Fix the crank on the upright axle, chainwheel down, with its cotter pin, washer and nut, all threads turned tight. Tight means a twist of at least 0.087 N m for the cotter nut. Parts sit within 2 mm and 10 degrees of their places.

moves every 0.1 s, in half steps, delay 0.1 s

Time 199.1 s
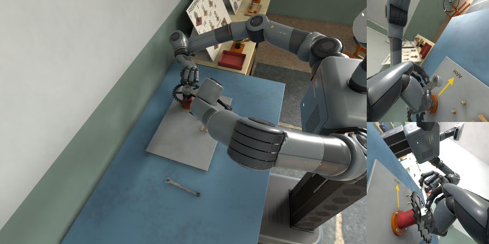C552 R505689444483573434554451432000t514534606i525555609m506545564r487542557e580648484 L523691424472594520459508409004t517469607i525441609m506455563r486457556e537608316

Ri499487490r500501499
hold
Rt506515494
hold
Rt505512495i499489492
Rt502505498i500496497
R500506494499498498500t500499500i500501500
hold
R500506494502500501500t500498500i500502500
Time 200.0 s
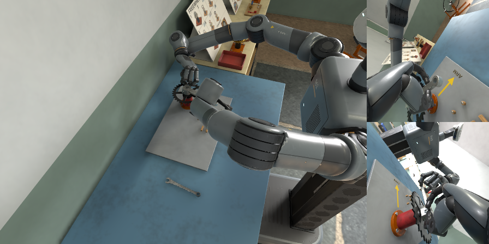C552 R505689444483573434555451432000t514533606i525555608m506545563r486543556e580648484 L523691424472594520459508409004t517469607i525441609m506455563r486457556e537608316

hold
R501502496506500507500
R503500495524500529500
R505500495544500556500
R509498494557500573500i500501501
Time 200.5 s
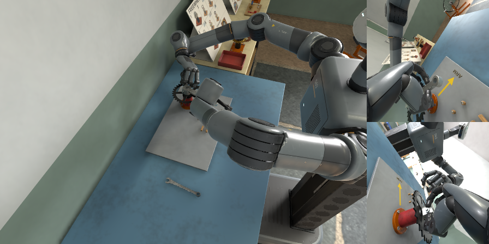C552 R505690443480575437557456430004t514531606i525557608m506545563r486543556e583645486 L523691424472594520459508409004t517469607i525441609m506455563r486457556e537608316

R509498494557500573500e584436541
R505496496536500548500e554460523
R501496498514500519500
Rt500502499
hold
